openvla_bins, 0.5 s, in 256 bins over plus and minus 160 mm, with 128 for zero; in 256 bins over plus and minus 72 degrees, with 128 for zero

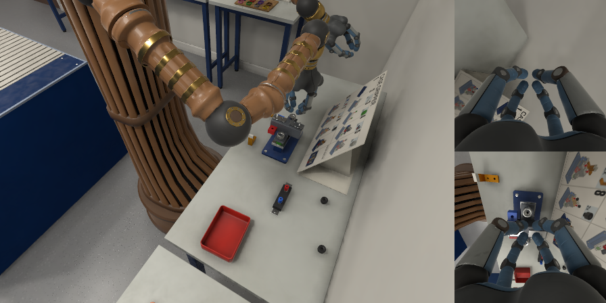R 262 -169 1001, 1 63 77, 33 73 -60, 20, tips 0 -20 179, 20 0 179, 0 20 179, -20 0 179. L 532 -438 1134, 79 44 42, 32 -89 34, 19, tips 0 19 179, 20 0 179, 0 -19 179, -19 0 179. Base. Camera 845, 0 -63 -78

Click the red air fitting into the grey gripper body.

125 130 104 128 103 96 27 128 128 128 128 128 128 128 128 128 128 128 128 128 128 128 128 128 128 25 128 128 128 128 128 128 128 128 128 128 128 128 128 128 128
